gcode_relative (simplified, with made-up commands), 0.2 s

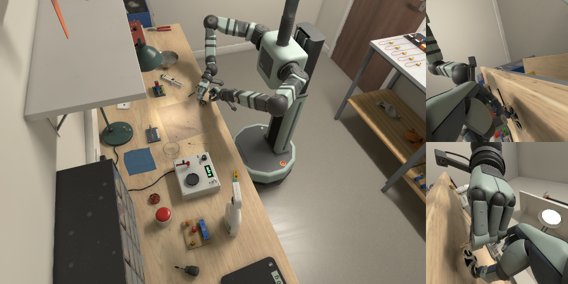R 517 23 47, 52 48 -70, 38 60 70, 39, tips 13 4 104, 12 75 106, 5 36 62, -8 34 55. L 467 24 35, 73 -27 -62, 34 94 0, 0, tips 14 -31 90, 16 -43 92, 6 -37 56, -9 -35 50. Base. Camera 832 1123 1115, -21 -58 -79, -95 32 2

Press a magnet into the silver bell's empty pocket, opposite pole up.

T1 G91 G1 X0.5 Y-0.1 Z-0.3 A0.0 B0.0 C0.0 S41.9
